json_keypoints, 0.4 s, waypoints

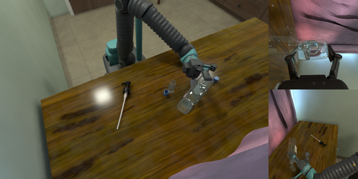R 609 94 99, 91 -40 15, -7 20 98, 78. Camera 788 -257 578, -50 20 -84, 43 90 -4
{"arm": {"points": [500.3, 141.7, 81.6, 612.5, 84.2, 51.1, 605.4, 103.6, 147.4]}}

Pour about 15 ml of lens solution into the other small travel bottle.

{"arm": {"points": [500.3, 141.7, 82.1, 612.4, 84.4, 57.8, 605.1, 104.6, 146.1]}}
